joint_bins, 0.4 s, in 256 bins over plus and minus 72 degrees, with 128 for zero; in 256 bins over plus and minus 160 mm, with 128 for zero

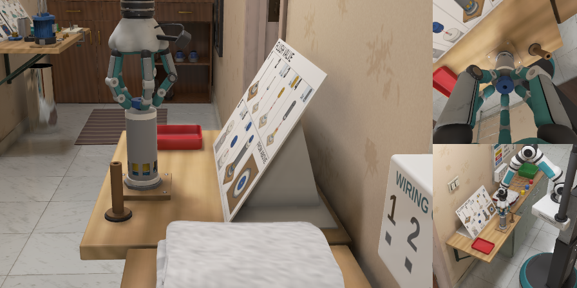R joints -26 40 118 0 22 -169, 461 193 923, 0 0 -100, -97 -26 0, 41, tips 0 -29 146, 28 -8 146, 16 23 146, -16 23 147, -27 -9 147. Torso joints 823. Camera 758 -690 1157, -16 93 -33, 98 18 2

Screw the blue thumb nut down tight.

128 128 128 128 128 132 49 128 132 128 125 128 128 125 125 128 130 124 128 132 130 128 128
